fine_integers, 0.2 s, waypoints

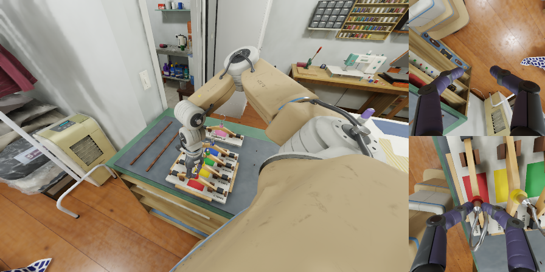R 318 -281 117, 0 -1 -100, 12 -99 1, 10, tips 0 -13 146, 0 13 147. L 374 249 228, -1 0 -100, 39 92 0, 41, tips 0 29 146, 0 -29 146. Base. Head -48 43. Camera 72 -62 648, 49 -55 -68, -75 -67 0
31758,-28138,11744,31294,1944,44,958,0,-1280,14604,0,1338,14714,37446,24934,22764,-6320,-30715,-34,4125,0,2902,14576,0,-2883,14625,0,0,0,-8420,7488

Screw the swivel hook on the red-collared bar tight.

31779,-28113,11691,31309,1734,31,0,0,914,13347,0,-1964,12605,37458,24922,22760,-6320,-30719,-43,4127,0,2906,14574,0,-2939,14618,-2,-5,-4,-8412,7488
